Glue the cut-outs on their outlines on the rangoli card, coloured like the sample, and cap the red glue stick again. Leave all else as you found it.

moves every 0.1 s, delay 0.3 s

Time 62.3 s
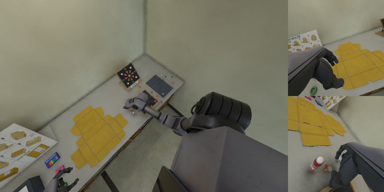C565 R470711318500600500400500504023t515520608i523572609m505544574r489540566l473538559e557653270 L406661207522594526577500436050t515486624i523421625m505421625r489459566l473462559e477641133 E440565

hold
R500508500t500504500i500497500
R499515500500499500500t500505500i500495500
R499518500t500505500
R500515501i500495500
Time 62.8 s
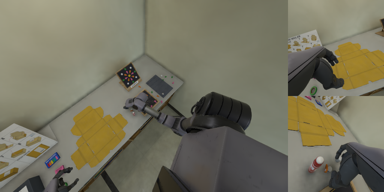C565 R471712318500600500400500504022t515521608i523572609m505544574r489540566l473538559e557653270 L406661207522594526577500436050t515486624i523421625m505421625r489459566l473462559e477641133 E440565

R500512500i500495500
R500507500i500495500
Rt500502500i500495500
Rt500503500i500495500
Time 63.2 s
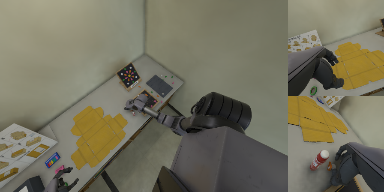C565 R470718318500600500400500503014t516526608i523565609m505544574r489540566l473538559e556653271 L406661207522594526577500436050t515486624i523421625m505421625r489459566l473462559e477641133 E440565

Rt500504500i500495500
Rt500504500i500495500
Rt500504500i500495500
Rt500504500i500495500
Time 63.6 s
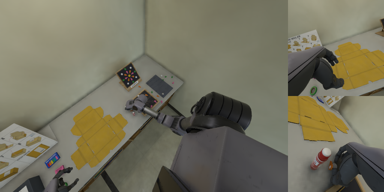C565 R470719318500600500400500503008t516529608i522559609m505544574r489540566l473538559e556653271 L406661207522594526577500436050t515486624i523421625m505421625r489459566l473462559e477641133 E440565

Rt500501499i500498499m500500499
Rt501504498i500496497m500500497r500500498l500500498
Rt501506496i500494495r500500497
R500499500i500494496m500500497l500500497
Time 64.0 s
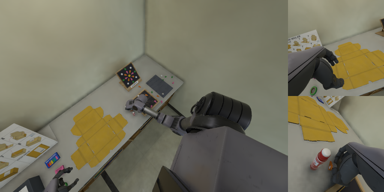C565 R470719318500600500400500503005t515530609i522557610m505544574r489540566l473538559e556653271 L406661207522594526577500436050t515486624i523421625m505421625r489459566l473462559e477641133 E440565

R500497500t501508497i499493496m500500497r500500497
R500495500m500500497r500500497l500500498
R500495499m500500497l500500498
R500497497m500500497r500500497l500500498
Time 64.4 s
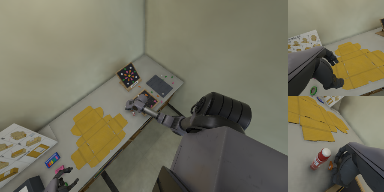C565 R470718318500600500400500503006t515530608i522556609m505544570r489541562l473538556e556653271 L406661207522594526577500436050t515486624i523421625m505421625r489459566l473462559e477641133 E440565

R501499495
R501499495m500500497r500501497l500501498
R501499495
Rm500500497r500501498l500501498
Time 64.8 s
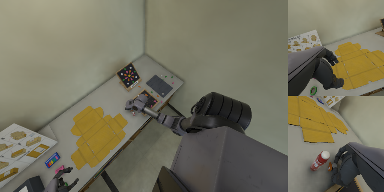C565 R470717317500600500400500503005t515530609i522557609m505544567r488541559l473538554e556653270 L406661207522594526577500436050t515486624i523421625m505421625r489459566l473462559e477641133 E440565

hold
hold
Rm500501499r500501499l500501499
hold
